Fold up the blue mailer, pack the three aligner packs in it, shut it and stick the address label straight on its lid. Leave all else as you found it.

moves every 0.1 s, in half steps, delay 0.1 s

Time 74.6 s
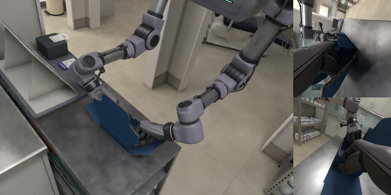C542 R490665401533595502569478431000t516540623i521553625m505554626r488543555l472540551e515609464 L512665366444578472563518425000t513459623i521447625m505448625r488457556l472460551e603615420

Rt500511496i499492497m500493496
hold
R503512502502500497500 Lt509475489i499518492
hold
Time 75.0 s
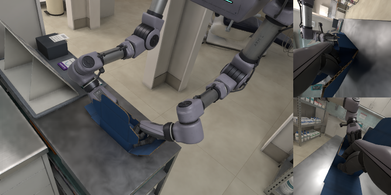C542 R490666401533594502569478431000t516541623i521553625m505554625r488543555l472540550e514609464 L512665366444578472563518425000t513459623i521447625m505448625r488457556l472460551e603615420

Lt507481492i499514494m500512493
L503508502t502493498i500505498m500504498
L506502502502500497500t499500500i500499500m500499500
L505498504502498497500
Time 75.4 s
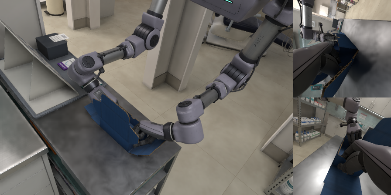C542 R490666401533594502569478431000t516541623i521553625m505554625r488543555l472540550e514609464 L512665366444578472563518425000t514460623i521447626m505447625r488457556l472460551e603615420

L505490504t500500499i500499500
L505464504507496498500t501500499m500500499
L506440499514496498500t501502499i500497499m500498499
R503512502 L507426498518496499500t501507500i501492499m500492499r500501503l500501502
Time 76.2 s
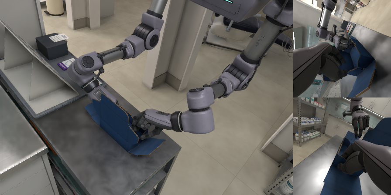C542 R489666401533594502569477431000t516541623i521553626m505554625r488543555l472540550e514609464 L516647366448583481569528433024t514473624i522434625m505433625r488458560l473462556e606615419

L570484455514490508500t501503500r500501504l500500502
L577500445512490507500
L577506442511490505500
L572510446510492507500
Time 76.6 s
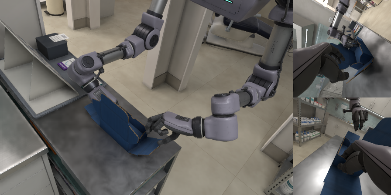C542 R490666401533594502569477431000t516541623i521553626m505554625r488543555l472540550e514609464 L529642358445582486572538442037t515479624i523427625m505427625r489460565l473462559e628613405

L564518453508492506500
L546538467505496504500
L522556484502498504500
L505562496502500504500
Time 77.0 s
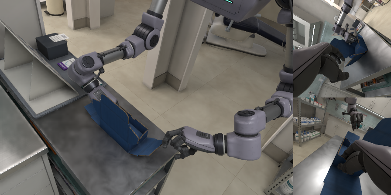C542 R490666401533594502569477431000t515541623i521553625m505554625r488543555l472540550e514609464 L541646348443581488573544448037t515479624i523427625m505427625r489460566l473462559e645605391

L502558501
L496544505
L492530511
L483514517500500500500
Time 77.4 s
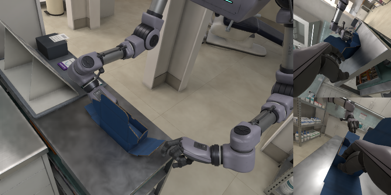C542 R490666401533594502569478431000t515541623i521553626m505554625r488543555l472540550e514609464 L541657348441580489572546448037t515479624i523427625m505427625r489460566l473462559e641607393

L476504522500502503500
L470494528501500508500
L468488531502500511500
L468484534505500511500
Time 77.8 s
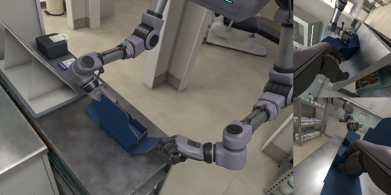C542 R490666401533594502569478431000t515541623i521553626m505554625r488543555l472540550e514609464 L537658352439578489571548448037t515479624i523427625m505427625r489460566l473462559e637610397

L465480534505502511500
L466480532503504510500
L461482533504508508500m500499501
L462488532505512506500
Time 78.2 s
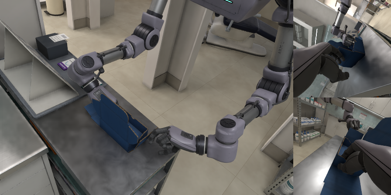C542 R489666401533594502569478431000t515541623i521553626m505554625r488543555l472540550e514609464 L529654359433574492566555449037t515479624i523427625m505427625r489460566l473462559e633612402

L459494532506516505500
L460500530507520500500
L460506528505524496500i500499501
L462514524504524488500i500497501m500501499
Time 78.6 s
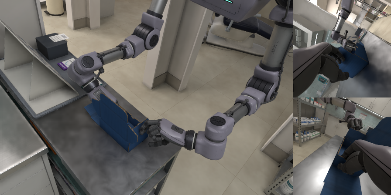C542 R489666401533594502569477431000t515541623i521553626m505554625r488543555l472540550e514609464 L521653366430572502559559445036t515479624i523430624m505426626r489460566l473462559e623614404

L464522526501522478500i501492502
L470526520496518468500i501492502
L481526513493512462500i500495501
L494524505488504462500
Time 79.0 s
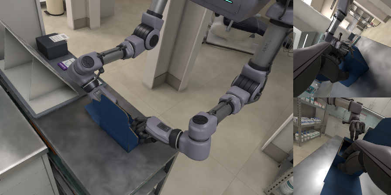C542 R489666401533594502569478431000t515541623i521553626m505554625r488543555l472540550e514609464 L514657371442580513557551436038t515479624i523426626m505427625r489460566l473462559e608615404

L500524503487498463500
L504518501488498469500i500501499
L506512499489498475500i500502499
L506512499488498479500i500503500
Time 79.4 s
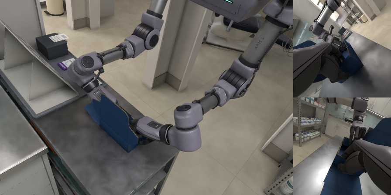C542 R489665401533594502569478431000t515541623i521553626m505554625r488543555l472540550e514609464 L514661371463593507566532432039t515479624i523423626m505427625r489460566l473462559e598614409

L506514502491496481500m500500501
L504516501491494486500i500503500
L503518502491492488500i500503499
L503518502m500501500
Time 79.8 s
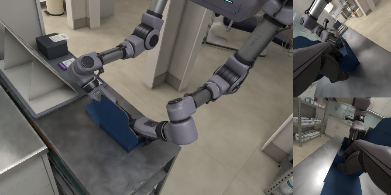C542 R489665401533594502569478431000t516541623i521553626m505554625r488543555l472540550e514609464 L515664371475597500571518432038t515479624i523425626m505426626r489460566l473462559e593614413

L502516504i500503500
L503514502
L505514504
L506514502r500500503
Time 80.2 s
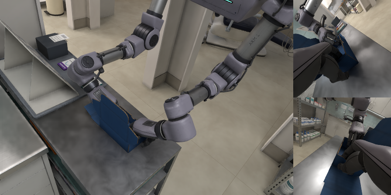C542 R489665401533594502569478431000t516541623i521553626m505554625r488543555l472540550e514609464 L515665371477597496573515433037t515479624i523427625m505427626r489459563l473462559e592613416

hold
Li500501500
hold
Rt501513494i499489496m500492496r500500501 L506512502t500499500m500503500r500501504
R505510504t502523489i499485493m500488493l500500501 L506508499t500495500m500506500r500501503
R505508504t503525487i499483492m500486492 L504504498
R503504502t503525488 L504502495t500496500m500501499
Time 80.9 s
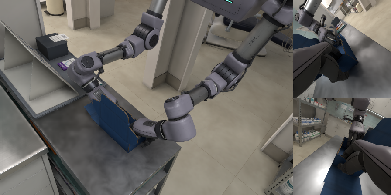C542 R489665401533594502569478431000t516541623i521553626m505554625r488543556l472540551e514609464 L515665371477597496573515433035t515478624i523427626m505428626r489460564l473462559e592613416

R503502502 L502500494501502498500t500496500m500499499
R503502502 Lt500496500
Lt500496500
Lt500496500
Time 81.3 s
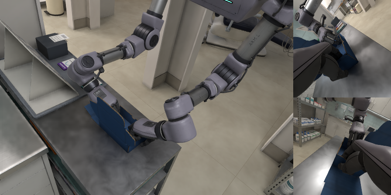C542 R490665401534594503569478431000t515541623i521553625m505553625r488543556l472540551e514609464 L515665370478597496573514433029t515472624i523427626m505428626r489460566l473462559e592613415

hold
L500502500t500497500
Lt500497500
Lt500497500
Lt500497499i500504499m500504499
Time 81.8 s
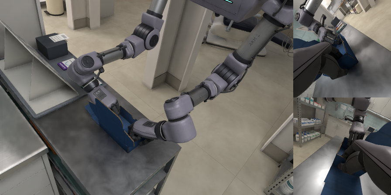C542 R490665401534594503569478431000t515541623i521553625m505553624r488543556l472540551e514609464 L515665370478597496573514433025t515467625i523427626m505428626r489460566l473462559e592613414

Lt501485495i499510498m500509497r500500498l500500498
Lt503475489i499515496m500514495r500500497
Lt503472487i499514496m500513495l500500497
Lt503473488m500510497r500500497
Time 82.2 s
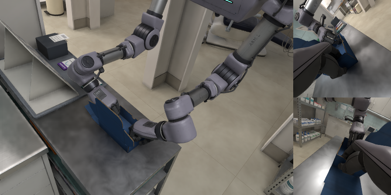C542 R490665401534594503569478431000t515541623i521553625m505553625r488543556l472540551e514609464 L516665370478597496573514433012t515463623i522436624m505436623r489460563l473462557e592613414

Lr500500497l500500498
Li499509498l500500498
Lr500499497l500500498
Lt504475488l500499498
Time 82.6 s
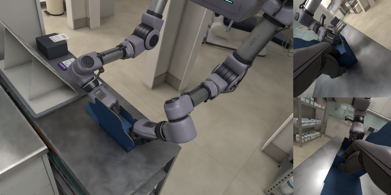C542 R490665401534594503569478431000t515541623i521553625m505553625r488543556l472540551e514609464 L516665370478597496573514433009t515461623i522437624m505437623r489459560l473462555e592613414

Lr500499497l500499498
Ll500499498
Lr500499498l500499498
Ri499483492m500488493r500500499l500500499 Lr500499498
Ll500499499
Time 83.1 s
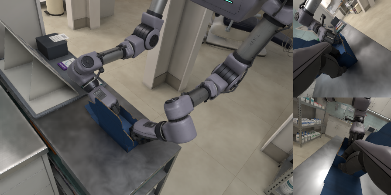C542 R490665401534594504569478431000t515541623i521553625m505553625r488543556l472540551e514609464 L516665370478597496573514433007t515460623i522438624m505438623r488457557l472461551e592613414

hold
L498502503t503477489i500506498m500506498
L499510504t503478489i500505498m500505498
L501518506t503479490
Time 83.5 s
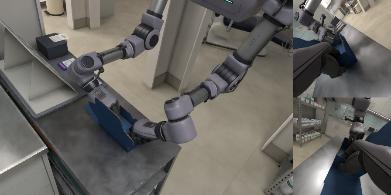C542 R490665401534594504569478431000t515541623i521553625m505553625r488543555l472540550e514609464 L516666370478597496573514433007t515460623i522439624m505438623r488456556l472460551e592613414

L502528507i500504499
L504532508t503480491i500505498
L506536509m500505498
hold
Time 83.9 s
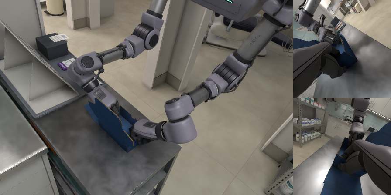C542 R490665401534594504569478431000t515541623i521553625m505554625r488543555l472540550e514608464 L515666369476597495572514432007t516461623i522439623m505438623r488456556l472460551e592613415

L506536509t502480492i500505499
hold
Lt502481492
hold
L506538509t502483493i500503499m500503499
L506540509t501484494
L507540510t501485494i500502499m500502499
Lt501486495
Rt505525487 Lt501487495i500501500m500501500
hold
L507540510
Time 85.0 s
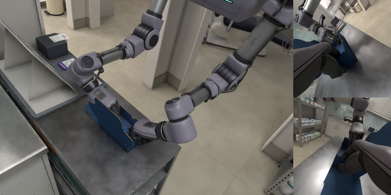C542 R490665401534594503569478431000t515541623i521553625m505554625r488543555l472540550e514609464 L515666369475597494572514432008t516461623i522439624m505438623r488456555l472460551e592613415

L507536510t500492498i500501500
L504524508t500499500i500500499m500501500
L504512505t500501500i500499500m500499500
L502506504
L502502504i500498501m500498500
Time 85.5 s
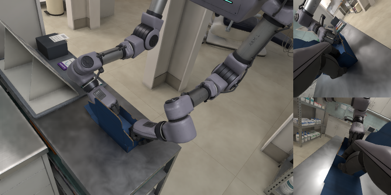C542 R489665401534594503569478431000t515541622i521553625m505553624r488543555l472540550e514609464 L515666370477597495572514432011t516464623i522438623m505438623r488456555l472460551e592614415

Lt500500499i500498500m500498500
L502502501t501503500i500496500m500496500
L502502501t500510501i501494501m500494501r500500503l500501503
Lt500512501i501494501r500503507l500501504
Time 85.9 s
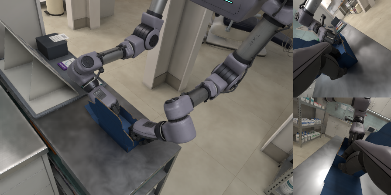C542 R490665401534594503569478431000t515541622i521553625m505553624r488543555l472540550e514609464 L515666370478597496573514433016t516466623i522435624m505434623r488457556l472460551e592613414

L500506503t499508501m500497502r501504508l500501505
L499510504r500501508l500501505
L498514506i500500501r500500508l500501504
L500518507r500499509l500501503
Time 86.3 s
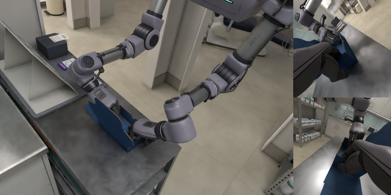C542 R490665401534594503569478431000t515541622i521553625m505553624r488543555l472540550e514609464 L515665370477597496573514433031t515476624i523430625m505430625r489460562l473462557e592613415

hold
Lr500500509
Lr500499509
Lr500498509
hold
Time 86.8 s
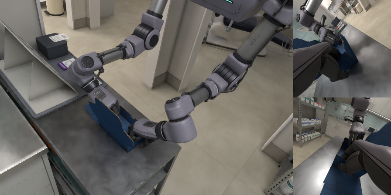C542 R490665401534594503569477431000t515541623i521553625m505553624r488543555l472540550e514609464 L515665370476597495573515433031t515476624i523430626m505430625r489462565l473462559e592613415

Lr500497509
L500516507t500497500i500504500m500503500r500498504
L501510506t500495500i499506500m500505500r500498502
L500506503i499506500m500505500r500499501
L500502503t500496500i499506500m500505500
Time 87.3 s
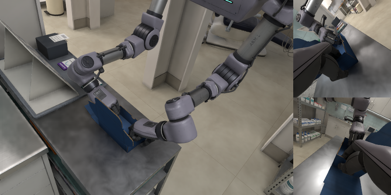C542 R490665401534594503569478431000t516541622i521553625m505553624r488543555l472540550e514609464 L515665370476597496573515433023t515472624i522434626m505434625r489460565l473462559e592614415

L502500501t500496500i499506500m500505500
Lt500496500i499506500m500505500
Lt500496500i500502499m500505500
Lt500496500m500500499
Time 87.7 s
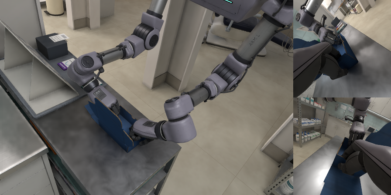C542 R490665401534594503569478431000t516541622i521553625m505553624r488543555l472540550e514609464 L515665370477597496573514433013t515468624i522440626m505439626r489460566l473462559e592613414

Lt500496500m500499499
hold
Lt501492497i499506498m500507498r500500499l500500499
L500502500t502481492i499512496m500513495r500500497l500500498
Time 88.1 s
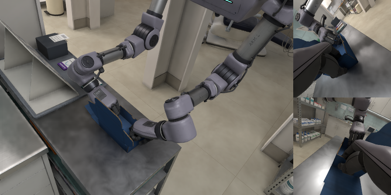C542 R490665401534594503569477431000t516541622i521553625m505553624r488543555l472540550e514609464 L515665370478597496573514433012t515465625i522439625m505438625r489460566l473462559e592613414

Lt503471487i499517494m500517493l500500497
Rt504525488i499482491m500488494 Lt503472487i499513495m500513494r500500497
Lr500500497l500500498
Ll500500498
